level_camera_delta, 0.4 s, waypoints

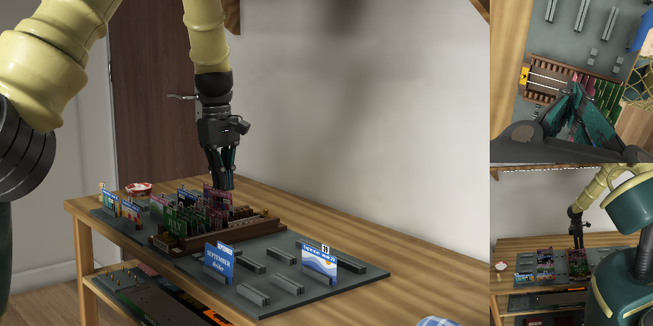R -56 401 1471, 6 99 -8, -82 0 -57, 0. Camera 541, 0 24 97, 100 2 0

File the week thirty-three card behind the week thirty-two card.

R499502500500500500499
